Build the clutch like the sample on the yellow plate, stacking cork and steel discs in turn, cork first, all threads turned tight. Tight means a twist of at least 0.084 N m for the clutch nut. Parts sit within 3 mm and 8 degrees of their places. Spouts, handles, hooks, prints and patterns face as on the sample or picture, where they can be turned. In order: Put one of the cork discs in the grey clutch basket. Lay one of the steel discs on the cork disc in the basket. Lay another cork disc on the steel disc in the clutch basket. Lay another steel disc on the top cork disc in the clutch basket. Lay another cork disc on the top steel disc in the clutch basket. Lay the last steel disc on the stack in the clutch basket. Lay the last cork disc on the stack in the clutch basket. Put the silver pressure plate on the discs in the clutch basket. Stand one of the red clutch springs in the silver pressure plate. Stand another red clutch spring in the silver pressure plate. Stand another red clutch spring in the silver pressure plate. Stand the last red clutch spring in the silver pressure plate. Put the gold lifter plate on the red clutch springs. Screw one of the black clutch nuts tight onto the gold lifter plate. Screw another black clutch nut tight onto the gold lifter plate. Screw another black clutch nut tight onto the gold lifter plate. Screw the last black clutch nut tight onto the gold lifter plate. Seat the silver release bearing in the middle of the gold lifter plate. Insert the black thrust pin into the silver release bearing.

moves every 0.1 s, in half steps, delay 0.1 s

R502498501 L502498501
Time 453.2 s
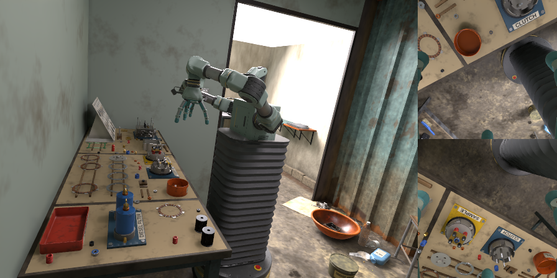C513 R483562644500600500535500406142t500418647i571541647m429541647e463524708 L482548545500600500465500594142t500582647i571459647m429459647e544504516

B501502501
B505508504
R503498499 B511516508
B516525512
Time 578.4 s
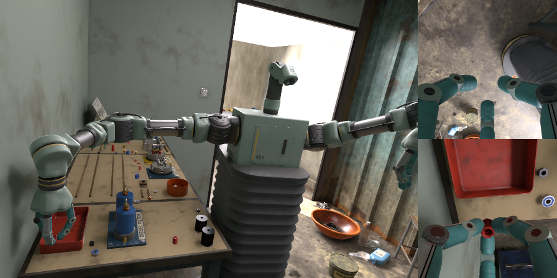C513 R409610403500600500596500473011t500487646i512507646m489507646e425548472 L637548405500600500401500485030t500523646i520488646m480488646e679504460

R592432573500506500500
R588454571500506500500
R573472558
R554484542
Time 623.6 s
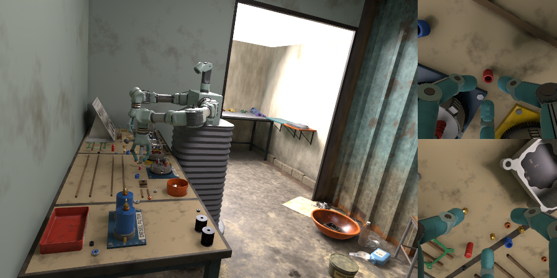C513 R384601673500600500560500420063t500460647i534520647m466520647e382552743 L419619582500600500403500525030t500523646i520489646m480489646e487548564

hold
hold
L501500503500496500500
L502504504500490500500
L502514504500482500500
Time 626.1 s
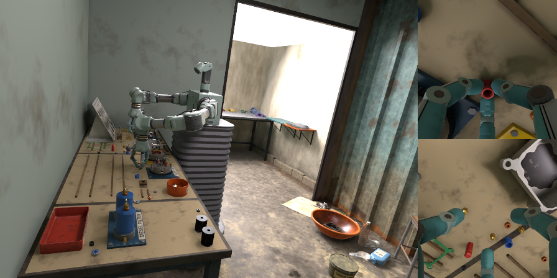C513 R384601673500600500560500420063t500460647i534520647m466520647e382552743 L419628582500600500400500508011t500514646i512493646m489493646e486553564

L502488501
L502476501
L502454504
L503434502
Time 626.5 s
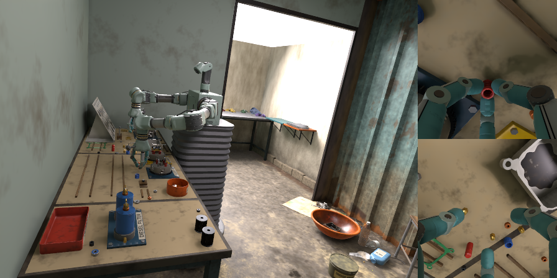C513 R384601673500600500560500420063t500460647i534520647m466520647e382552743 L419627582500600500400500508011t500514646i512493646m489494646e486553564

L512412500500498500500
L525396493500496500500t500492496m508506496
L547390486501492498500
L568392477501490498500
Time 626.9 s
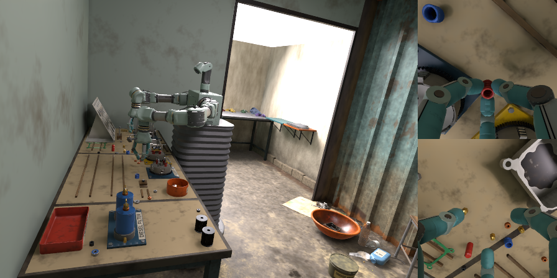C513 R384601673500600500560500420063t500460647i534520647m466520647e382552743 L422612581500600500400500506011t500514646i512493646m488494646e491546563

L590406468500486500500
L601424464500484500500
L601452464500484500500
L592480468501486498500
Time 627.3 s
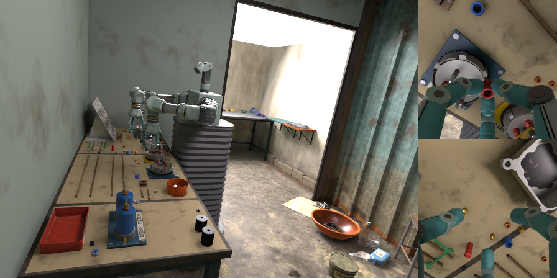C513 R384601673500600500560500420063t500460647i534520647m466520647e382552743 L434600576499600500400499499011t500514646i512493646m488494646e502542562

L570508478501490498500
L547526486
L525534493498496499500i492507495
L513532498
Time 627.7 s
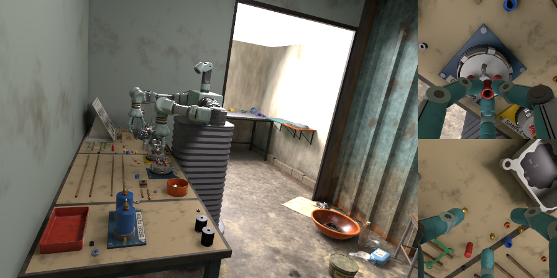C513 R384601673500600500560500420063t500460647i534520647m466520647e382552743 L445602572500600500400500494011t500514646i512493646m488494646e515544562

L504520500
hold
hold
hold
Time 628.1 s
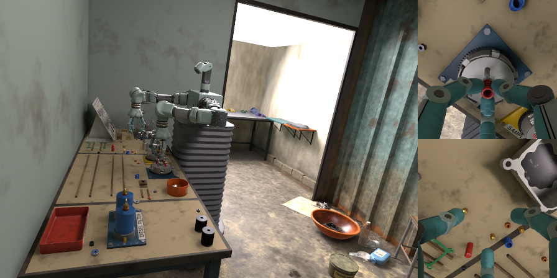C513 R384601673500600500560500420063t500460647i534520647m466520647e382552743 L446605572500600500400500493011t500514646i512494646m488494646e516544562

hold
L501498503
L502500501502500501500
L502502501
L502506501
L502508501
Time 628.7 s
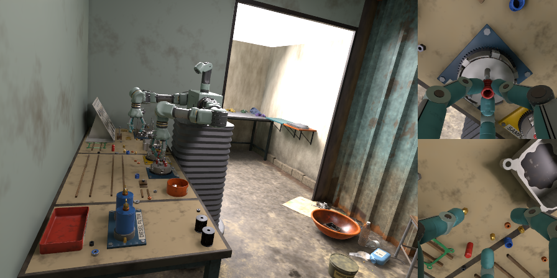C513 R384601673500600500560500420063t500460647i534520647m466520647e382552743 L446605572500600500400500493011t500514646i512494646m488494646e516544562

L503510502
L502512504
L502512504
L501512503
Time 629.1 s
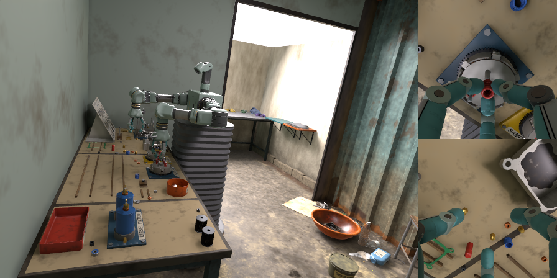C513 R384601673500600500560500420063t500460647i534520647m466520647e382552743 L446607571500600500400500493011t500514646i512494646m488494646e516545562

L501510503
L501510503
L501510503
L501512503
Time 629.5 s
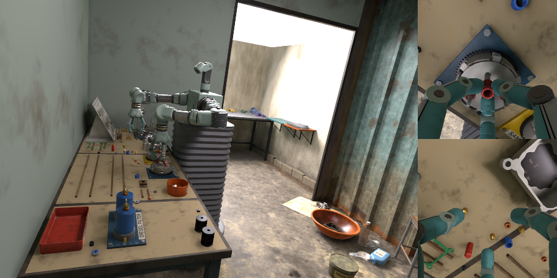C513 R384601673500600500560500420063t500460647i534520647m466520647e382552743 L446610571500600500400500493011t500514646i512494646m488494646e516546562

L501512503
L501512503m507506496
L501510503
L502510504
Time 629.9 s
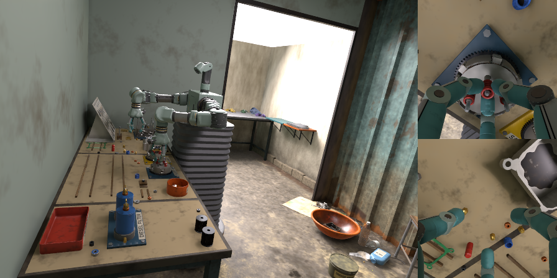C513 R384601673500600500560500420063t500460647i534520647m466520647e382552743 L446612572500600500400500493011t500514646i512494646m488494646e516546562

L503510502
L501512503
L501512503
L501512503
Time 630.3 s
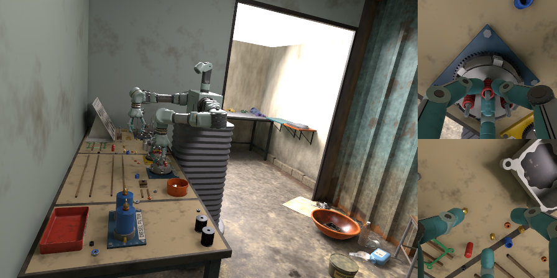C513 R384601673500600500560500420063t500460647i534520647m466520647e382552743 L446614572500600500400500493011t500514646i512494646m488494646e516547562

L501510503
L501510503
L501512503
L501496503
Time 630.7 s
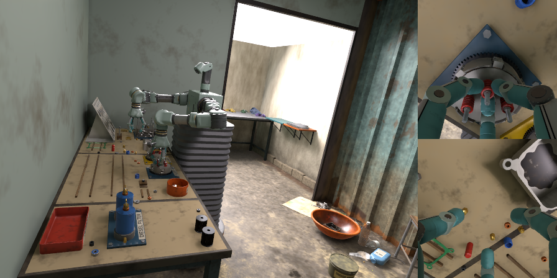C513 R384601673500600500560500420063t500460647i534520647m466520647e382552743 L446616572500600500400500493011t500514646i512494646m488494646e515547562

hold
hold
hold
hold
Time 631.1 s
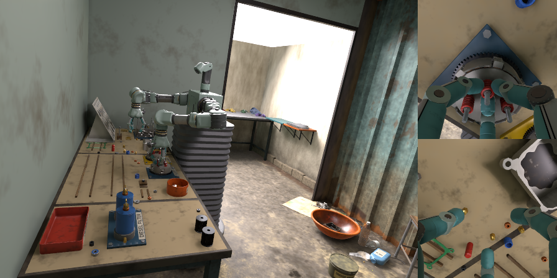C513 R384601673500600500560500420063t500460647i534520647m466520647e382553743 L446616572500600501400500493011t500514646i512494646m488494646e515547562

hold
R495494509 Lt500494497i494505497m505504497
R487490515500502500500 Lt500498499i498501499m501501499
R468486532500504500500 Lt500501500i501500500m499500500
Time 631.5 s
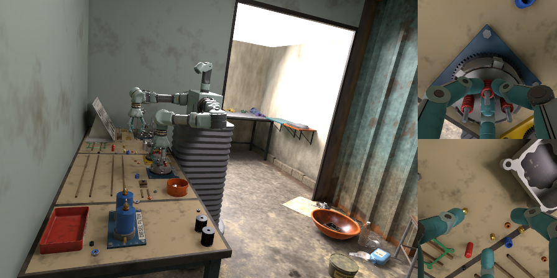C513 R383600674500600500560500420063t500460647i534520647m466520647e382552744 L446616572500600500400500493012t500514646i513493646m488494646e515547562

R449486549500506500500 L502496501t500502500i502499500m498499500
R427488571500508500500 L502488501t500504500i503499500m497498500
R413490588500510500500 L501474503
R405492602500512500500 L501450503t500501500i502499500m498499500
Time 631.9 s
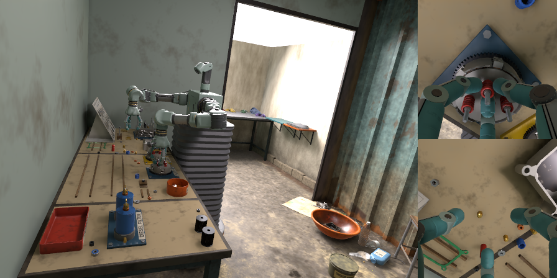C513 R376599681500600500558500418063t500460647i534520647m466520647e381551749 L446615571500600500400500493018t500517646i515492646m486492646e516547562

R404494611500512500500 L501428505t500501500i502499500m498499500
R408498616500514500500 L501414510500504500500i501498500m498499500
R413500621500514500500 L501410522500508500500
R416502622499514502500 L497422545500520500500
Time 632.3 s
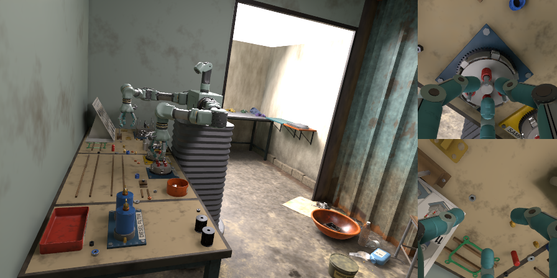C513 R359599700500600500551500414063t500460647i534520647m466520647e381548766 L446603572500600500400500495022t500519646i517490646m483491646e516544562

R421504625499512502500 L494440568500530500500t500501501m499499501
R428506629499512502500 L490464591500540500500
R432508634500512500500 L489484604500546500500
R439510635500514500500 L489500611500548500500
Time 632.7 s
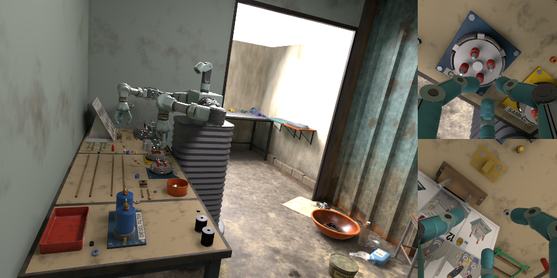C513 R347600719500600499545499411063t500460647i534520647m466520647e384548779 L444596584499600500401499513024t500520647i517490646m482490647e511542562

R444514638502514501500 L489512611500548500500
R452516641502514501500 L490518602500544500500
R458518642502514501500 L491520589500540500500e434500503
R465520641500512500500 L494518568500530500500e444498505
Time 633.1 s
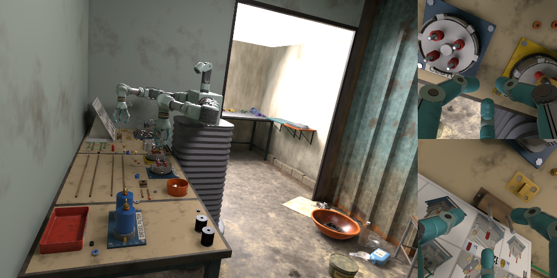C513 R338602740500600500539500408063t500460647i534520647m466520647e388548791 L442599600500600500407500537024t500520647i517490646m482490647e502543562

R471524643500512500500 L496512546500522500500
R478530644500512500500 L500506528
R483534642500512500500 L502502513
R487540640502512501500
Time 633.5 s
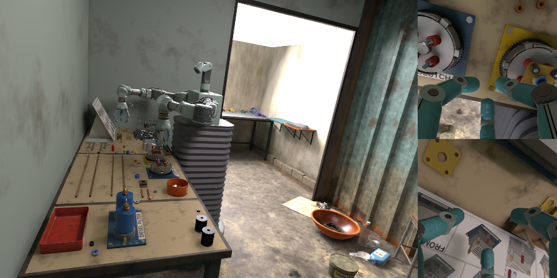C513 R334606760500600500533499406063t500460647i534520647m466520647e391549799 L442600606500600500411500545024t500520647i517490646m482490647e497542562

R493548632502512501500
R497556614502510501500
R501560591499508502500
R501552558
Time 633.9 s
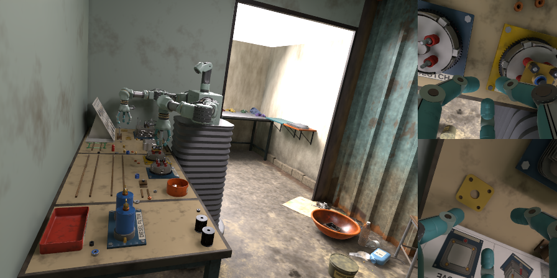C513 R332614780500600500527500404063t500460647i534520647m466520647e397552807 L442601606500600500411500546024t500520647i517490646m482490647e497542562

R503542534
hold
R502512504
hold
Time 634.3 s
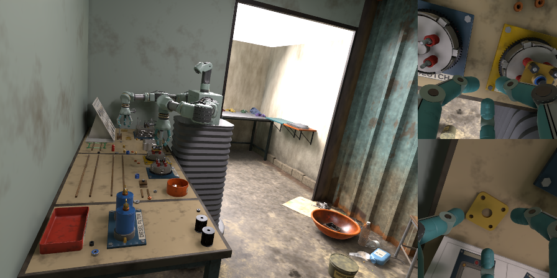C513 R332621786500600499526499403063t500460647i534520647m466520647e399556810 L442601606500600500411500545024t500520647i517490646m482490647e497542562

hold
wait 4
R504496498 L501498498
hold
R504496498
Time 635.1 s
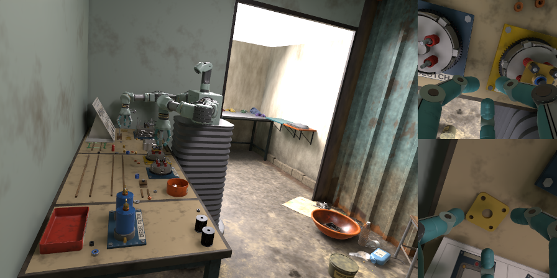C513 R332621785500600499526500403063t500460647i534520647m466520647e399556809 L442601606500600500411500545024t500520647i517490646m482490647e497542562

L503498499
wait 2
R504504500500502500500
R503514502
R505530503503506499500
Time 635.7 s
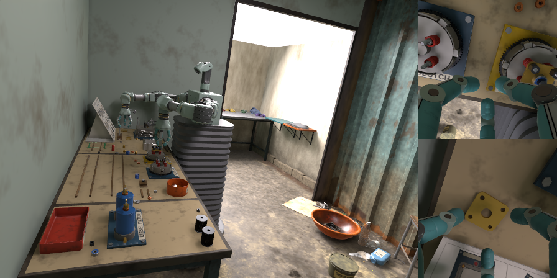C513 R332622785500600499525500403063t500460647i534520647m466520647e399556809 L442601606500600500411500545024t500520647i517490646m482490647e497542562

R504542505503506499500
R503544502
R503536502
R502520501500502500500
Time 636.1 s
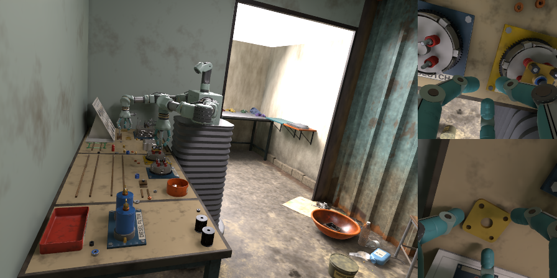C513 R333628786500600501523501403063t500460647i534520647m466520647e399559809 L442601606500600500411500545024t500520647i517490646m482490647e497542562

hold
hold
R503498499t500504500i497498500m504497500
Rt500512500i490494500m511494500
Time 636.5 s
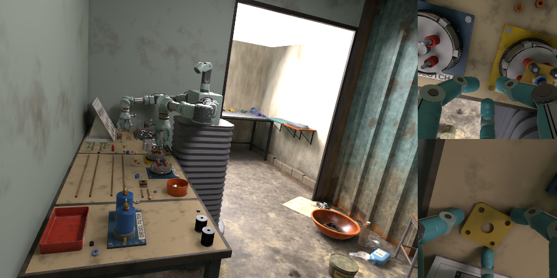C513 R333630786500600501523500403062t500461647i534520647m466520647e399560808 L442601606500600500411500545024t500520647i517490646m482490647e497542562

Rt500512500i490494500m511494500
Rt500512500i501500500m500500499
Rt500501499i495498498m505497498
Rt500506498i488494497m512493496
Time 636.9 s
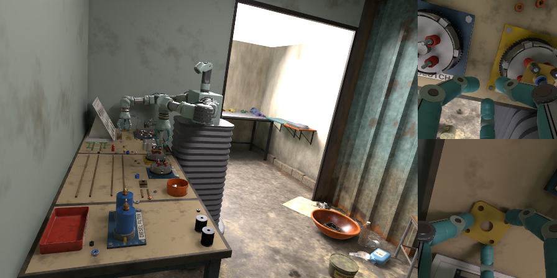C513 R333629786500600501522501403047t500474647i530516647m471516647e399560808 L442601606500600500411500545024t500520647i517490646m482490647e497542562

Rt500505498i487493497m514493497
R503502502t500507498i485493496m515493496
Rt500508497i484493495m516492495 L502498501
Ri483492494m517492494
Rt500510497i482492494m518491494
Rt500510496
hold
R502502504
R502492504 L502498501
R502480504
R503454502
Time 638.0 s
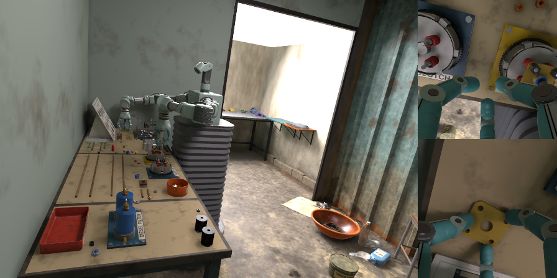C513 R333629786500600500523500403046t500473646i530515647m471515647e399560808 L442601606500600500411500545024t500520647i517490646m482490647e497542562

R504428498
R505408482500496500500
R506398462500490500500
R508402426500482500500
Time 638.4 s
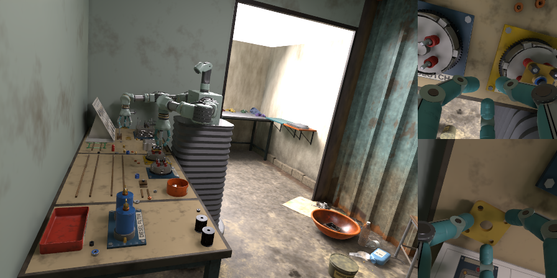C513 R333619785500600500523500403046t500473646i530515647m471515647e399554809 L442601606500600500411500545024t500520647i517490646m482490647e497542562

R512412399500476500500
R518428376500470500500
R524442366500466500500
R531454361500462500500
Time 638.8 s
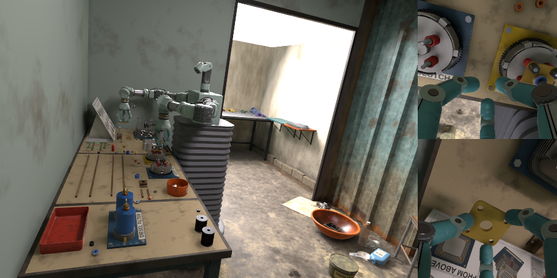C513 R334608772500600500533500406046t500473646i530515647m471515647e396549806 L442601606500600500411500545024t500520647i517490646m482490647e497542562

R539462359500462500500
R547472361500460500500
R554478361500460500500
R561484365498460499500
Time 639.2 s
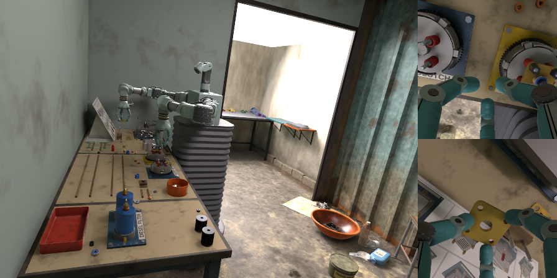C513 R340601748500600501554501416046t500473646i530515647m471515647e390546796 L442601606500600500411500545024t500520647i517490646m482490647e497542562

R569486367498460499500
R576490371498458499500
R583492375500458500500
R591496381500458500500e476512429 Le496502500
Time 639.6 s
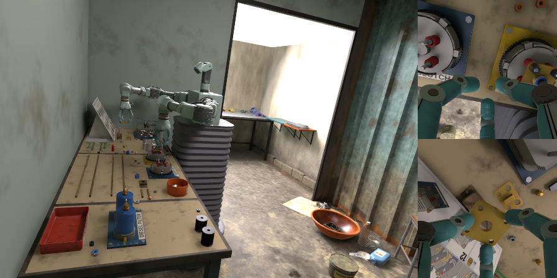C513 R349600729500600501569500428046t500473646i530515647m471515647e387546788 L442601606500600500411500545024t500520647i517490646m482490647e497542562

R598498385500460500500
R604500391498460499500
R610502397498460499500
R612504405498462499500
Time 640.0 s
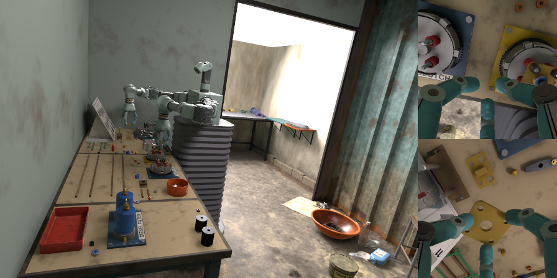C513 R365600709500600501585501447046t500473646i530515647m471515647e383548775 L442601606500600500411500545024t500520647i517490646m482490647e497542562

R612504412500464500500
R603504425500468500500
R590504439500472500500
R568502458499480497500
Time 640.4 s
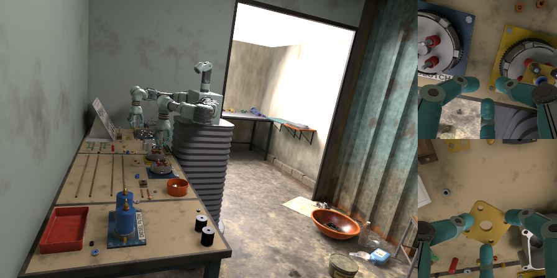C513 R380601696499600501593501462046t500473646i530515647m471515647e381549766 L442601606500600500411500545024t500520647i517490646m482490647e497543562

R548502472499486497500
R528500488
hold
hold
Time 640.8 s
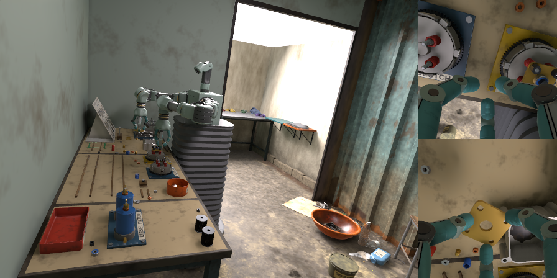C513 R389601690500600501596500472046t500473646i530515647m471515647e381550759 L442601605500600500411500545024t500520647i517490646m482490647e497543562

hold
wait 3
R500498504
hold
hold
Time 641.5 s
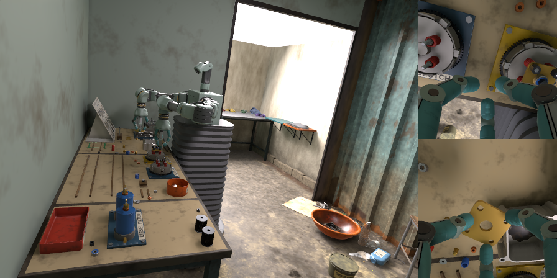C513 R389602690501600501596500472046t500473646i530515647m471515647e381550759 L442601606500600500411500545024t500520647i517490646m482490647e497543562

B499503504
B496512517
B492526536
B488538553
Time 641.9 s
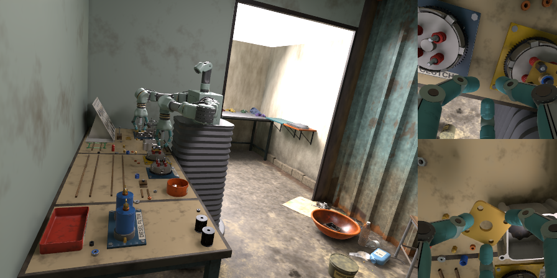C513 R391602683501600500597499476046t500473646i530515647m471515647e381550750 L448600601500600499409501541024t500520647i517490646m482490647e507542558

B486546563
B484549567
B485547564
B487539555
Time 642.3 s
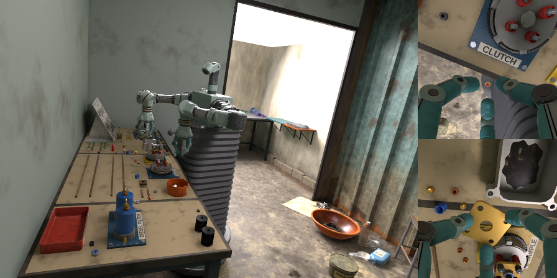C513 R413601645500600501600500494046t500473646i530515647m471515647e388550712 L483601575499600501403499524024t500520647i517490646m482490647e547543547

B491528540
B495514521
B501507512
B507511520
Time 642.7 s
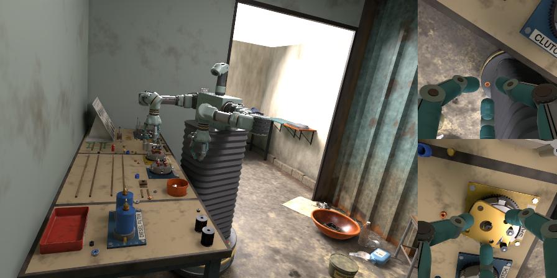C513 R422601634500600501600500502046t500473646i530515647m471515647e393550698 L498601569499600500401499517024t500520647i517490646m482490647e562542544

B513523538
B517533555
B520540565
B520542568
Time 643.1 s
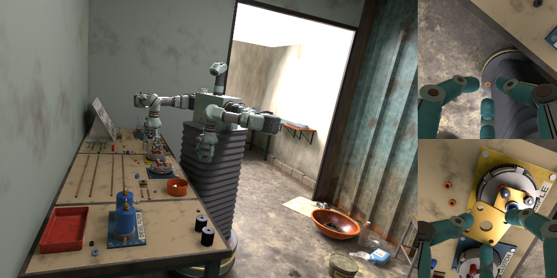C513 R428602612501600500599499513046t500473646i530515647m471515647e394550676 L511600557500600499400500505024t500520647i517490646m482490647e577543540

B519540563
B516533553
B512522537
B506510519
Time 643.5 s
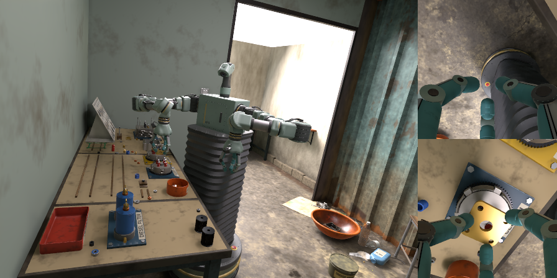C513 R449602578500600501595500531046t500473646i530515647m471515647e402550632 L540601538499600500401499487024t500520647i517490646m482490647e609542534

hold
hold
hold
hold
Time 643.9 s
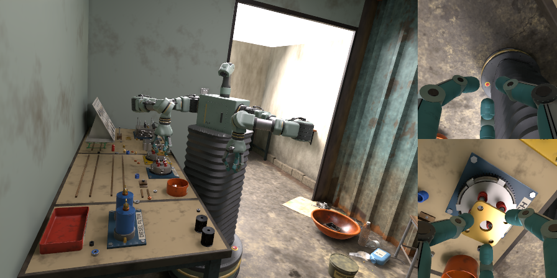C513 R448602579500600501595499532046t500473646i530515647m471515647e402550630 L540600539500600499401500486024t500520647i517490646m482490647e610542534

hold
hold
hold
hold
